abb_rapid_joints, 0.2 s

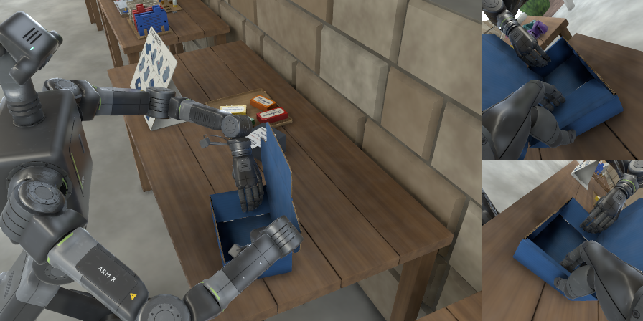R joints 54 41 -54 82 95 -78 -67, 475 -181 61, 0 0 -100, -10 99 0, 3, tips 15 35 124, 21 54 125, 4 53 125, -12 52 122, -27 51 109. L joints 62 31 -69 85 91 -64 -47, 476 53 66, 0 -2 -100, 0 100 -2, 56, tips 15 -12 124, 21 -82 126, 4 -84 125, -12 -79 121, -27 -81 109. Torso joints 295. Base. Camera 322 -920 973, 13 78 -61, 98 -20 -6
T_ROB_R: MoveAbsJ [54.0,40.9,-53.6,82.2,94.8,-78.4,-67.2], vmax, fine, tool0;
T_ROB_R: g_MoveTo 3.3;
T_ROB_R: Set_thumb [15.3,35.4,124.0];
T_ROB_R: Set_index [20.6,54.4,125.1];
T_ROB_R: Set_middle [4.2,53.2,124.6];
T_ROB_R: Set_ring [-12.2,51.7,121.5];
T_ROB_R: Set_little [-27.4,51.2,109.5];
T_ROB_L: MoveAbsJ [62.5,31.2,-68.7,85.1,91.5,-64.3,-47.1], vmax, fine, tool0;
T_ROB_L: g_MoveTo 55.6;
T_ROB_L: Set_thumb [14.8,-12.2,124.4];
T_ROB_L: Set_index [20.5,-82.0,125.5];
T_ROB_L: Set_middle [3.7,-83.5,125.1];
T_ROB_L: Set_ring [-12.5,-79.4,121.3];
T_ROB_L: Set_little [-27.4,-80.8,109.1];
Set_torso [294.6];
Set_base [0.0,0.0,0.0];

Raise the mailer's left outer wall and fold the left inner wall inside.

T_ROB_R: MoveAbsJ [53.7,40.8,-53.8,81.7,94.7,-78.2,-67.4], vmax, fine, tool0;
T_ROB_R: g_MoveTo 0.5;
T_ROB_R: Set_thumb [15.8,66.4,110.1];
T_ROB_R: Set_index [19.6,36.2,116.3];
T_ROB_R: Set_middle [4.6,45.3,120.5];
T_ROB_R: Set_ring [-11.6,47.3,119.7];
T_ROB_R: Set_little [-27.3,51.0,109.4];
T_ROB_L: MoveAbsJ [62.2,31.1,-69.3,84.6,90.6,-64.3,-47.2], vmax, fine, tool0;
T_ROB_L: g_MoveTo 46.7;
T_ROB_L: Set_thumb [14.9,-17.2,123.8];
T_ROB_L: Set_index [20.5,-77.3,125.4];
T_ROB_L: Set_middle [3.7,-78.9,125.0];
T_ROB_L: Set_ring [-12.5,-75.9,121.3];
T_ROB_L: Set_little [-27.4,-78.3,109.1];
Set_base [0.0,0.1,0.0];
